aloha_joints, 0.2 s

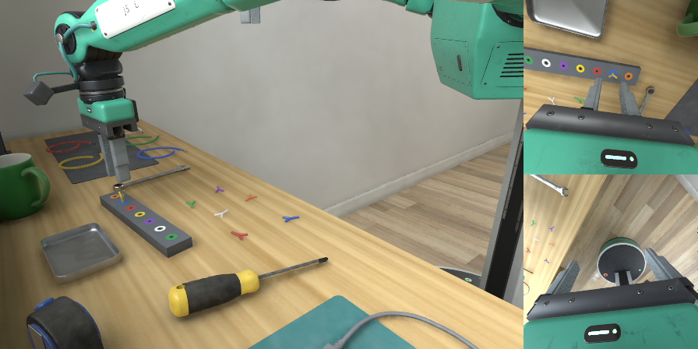R joints 108 13 -87 84 -73 98 -107, 577 26 309, 0 0 -100, 0 -100 0, 110. L joints 97 37 -114 59 105 -76 -109, 750 372 74, -1 0 -100, 78 -62 -1, 30. Torso joints 580. Camera 417 891 286, 16 -91 -37, -99 -16 -4
[1.688, 0.640, -1.986, 1.036, 1.832, -1.331, -1.897, 0.27, 1.882, 0.223, -1.524, 1.466, -1.281, 1.714, -1.870, 1.00, 0.580]

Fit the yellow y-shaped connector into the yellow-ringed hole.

[1.679, 0.635, -1.983, 1.026, 1.831, -1.327, -1.901, 0.24, 1.882, 0.223, -1.525, 1.466, -1.281, 1.714, -1.870, 1.00, 0.580]
